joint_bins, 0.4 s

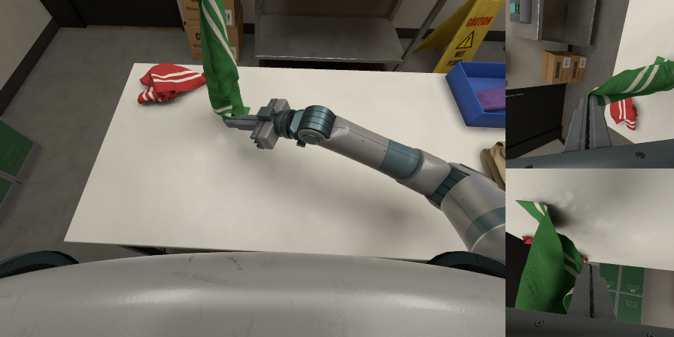R joints 37 33 -63 119 -142 41 8, 548 63 910, 40 79 -47, -90 43 -5, 2. L joints 120 31 -89 118 77 -92 12, 628 108 1306, 69 3 -72, -69 -27 -67, 2. Torso joints 755. Base. Head 0 63. Camera 118 0 1460, 45 0 -89, 0 -100 0

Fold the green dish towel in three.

148 145 128 148 146 158 126 1 122 134 134 107 157 133 139 0 129 128 128 128 128 128
